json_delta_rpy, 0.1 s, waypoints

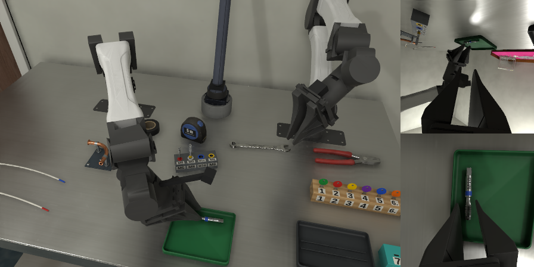R 436 36 33, -15 45 -88, 96 26 -3, 25. L 259 226 136, 54 -63 -56, 75 66 -2, 18. Camera 859 136 621, -75 -17 -64, -22 98 0

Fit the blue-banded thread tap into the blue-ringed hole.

{"right": {"position": {"x": -0.2, "y": 0.7, "z": -14.6}, "rotation": {"roll": -0.2, "pitch": 0.1, "yaw": 0.0}, "grip": 0.26}, "left": {"position": {"x": 0.3, "y": -0.9, "z": -0.7}, "rotation": {"roll": 0.1, "pitch": 0.2, "yaw": 0.3}}}
